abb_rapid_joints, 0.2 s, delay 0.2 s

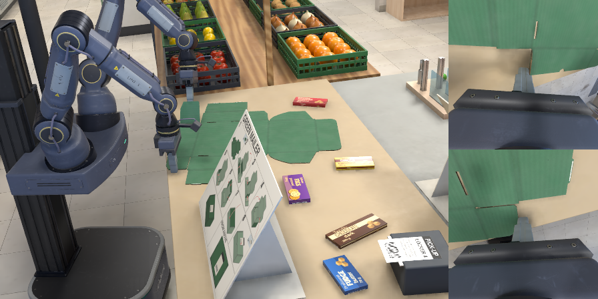R joints -9 27 -10 114 -24 42 18, 412 -215 12, 0 0 -100, 1 -100 0, 0. L joints 9 21 11 113 -6 46 5, 408 162 59, 0 -34 -94, 1 -94 34, 0. Torso joints 405. Base. Camera 798 -1677 859, -13 87 -47, 99 11 -9
T_ROB_R: MoveAbsJ [-9.4,27.3,-9.8,113.6,-23.9,42.3,18.3], vmax, fine, tool0;
T_ROB_R: g_MoveTo 0.0;
T_ROB_L: MoveAbsJ [9.4,21.2,10.9,112.8,-5.8,46.1,5.3], vmax, fine, tool0;
T_ROB_L: g_MoveTo 0.0;
Set_torso [404.9];
Set_base [0.0,0.0,0.0];

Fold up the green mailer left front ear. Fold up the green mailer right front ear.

T_ROB_R: MoveAbsJ [-9.1,27.7,-9.6,113.6,-23.6,41.8,18.2], vmax, fine, tool0;
T_ROB_R: g_MoveTo 0.3;
T_ROB_L: MoveAbsJ [-7.1,27.4,7.9,112.4,-15.7,43.1,26.6], vmax, fine, tool0;
